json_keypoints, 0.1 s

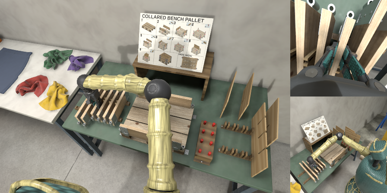R 766 178 109, 0 0 -100, 33 95 0, 18. Base. Camera 87 -257 1062, 60 9 -79, 1 -99 -11
{"arm": {"points": [765.2, 178.5, 229.3, 759.6, 160.4, 109.4, 771.9, 196.0, 109.3]}, "base": [0.0, 0.0, 0.000]}

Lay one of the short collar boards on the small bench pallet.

{"arm": {"points": [765.8, 178.5, 232.9, 763.2, 168.8, 112.9, 769.7, 187.7, 112.9]}}
